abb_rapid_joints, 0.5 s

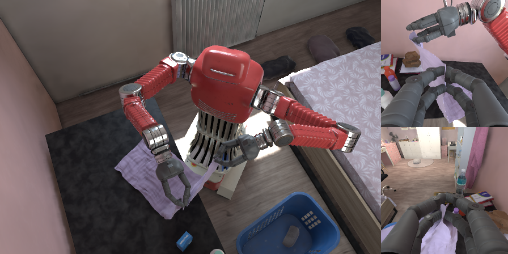R joints 121 12 -71 63 93 -54 95, 713 99 1227, 57 71 -41, 78 -62 1, 0, tips 19 -2 147, 18 7 148, -18 4 147, -18 -11 148. L joints 150 65 -98 117 -67 46 -69, 513 148 1213, 62 -68 -38, -70 -70 11, 0, tips 18 6 147, 18 -4 148, -18 -2 147, -18 7 148. Torso joints 268. Camera 992 244 2355, -43 -19 -88, -43 90 2
T_ROB_R: MoveAbsJ [121.1,12.3,-71.0,63.2,92.9,-53.6,95.0], vmax, fine, tool0;
T_ROB_R: g_MoveTo 0.0;
T_ROB_R: Set_thumb [18.7,-2.4,147.4];
T_ROB_R: Set_index [18.4,6.7,148.5];
T_ROB_R: Set_middle [-18.4,4.2,147.2];
T_ROB_R: Set_ring [-18.4,-11.4,147.5];
T_ROB_L: MoveAbsJ [149.8,64.6,-97.5,117.4,-67.5,45.7,-69.0], vmax, fine, tool0;
T_ROB_L: g_MoveTo 0.0;
T_ROB_L: Set_thumb [18.2,5.6,147.0];
T_ROB_L: Set_index [18.4,-4.0,147.5];
T_ROB_L: Set_middle [-18.4,-2.5,146.6];
T_ROB_L: Set_ring [-18.4,7.2,147.5];
Set_torso [268.3];

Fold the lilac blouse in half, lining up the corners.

T_ROB_R: MoveAbsJ [113.3,26.2,-71.8,84.5,89.4,-51.1,99.9], vmax, fine, tool0;
T_ROB_R: Set_thumb [18.6,25.1,129.6];
T_ROB_R: Set_index [18.4,-34.0,119.6];
T_ROB_R: Set_middle [-18.4,-32.0,121.1];
T_ROB_R: Set_ring [-18.4,28.2,122.6];
T_ROB_L: MoveAbsJ [148.1,64.2,-102.6,132.3,-83.3,38.4,-59.2], vmax, fine, tool0;
T_ROB_L: g_MoveTo 0.2;
T_ROB_L: Set_thumb [18.8,-22.1,129.7];
T_ROB_L: Set_index [18.4,33.6,120.2];
T_ROB_L: Set_middle [-18.4,32.9,120.5];
T_ROB_L: Set_ring [-18.4,-30.5,121.2];
